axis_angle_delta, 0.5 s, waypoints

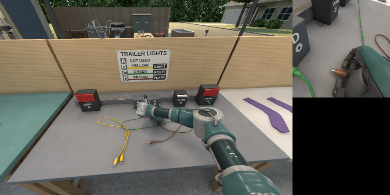R 675 -126 -3, 41 2 -91, 0 -100 -2, 14, tips 17 27 107, 17 67 108, 6 44 74, -10 40 65, -21 39 59. Base. Camera 141 -9 591, 79 -6 -60, -8 -100 0

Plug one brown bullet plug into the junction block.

position: -1.8 0.3 3.3; gripper: 1.5; thumb: 0.0 0.0 0.0; index: 0.0 0.0 0.0; middle: 0.0 0.0 -0.1; ring: 0.0 0.0 0.0; little: 0.0 0.0 0.0
base: 0.0 0.0 0.0
